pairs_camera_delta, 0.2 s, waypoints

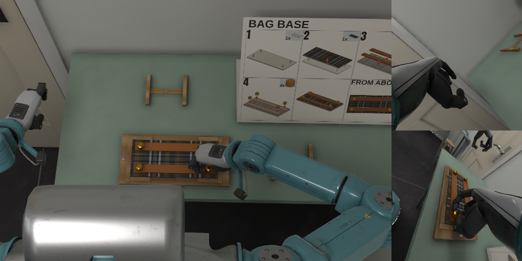R 35 96 1355, 0 39 92, -89 -41 17, 0, tips 8 36 107, 28 57 109, 7 45 70. L -374 -57 1320, 9 -3 100, -18 98 4, 19, tips 17 -23 106, 17 -70 108, 6 -43 74. Base. Camera 1310, -1 -39 -92

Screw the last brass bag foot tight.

R: position x=+0 y=+1 z=+1 rotation rx=-0.1 ry=+0.0 rz=+0.0 thumb thumb_x=+7 thumb_y=+5 thumb_z=-2 index index_x=-4 index_y=-6 index_z=-4 middle middle_x=+0 middle_y=+0 middle_z=-1 | L: position x=+0 y=+0 z=+0 grip=+1 thumb thumb_x=+0 thumb_y=+0 thumb_z=+0 index index_x=+0 index_y=+0 index_z=-1 middle middle_x=+0 middle_y=+0 middle_z=+0 | base forward=+0 left=+0 turn_left=+0.0
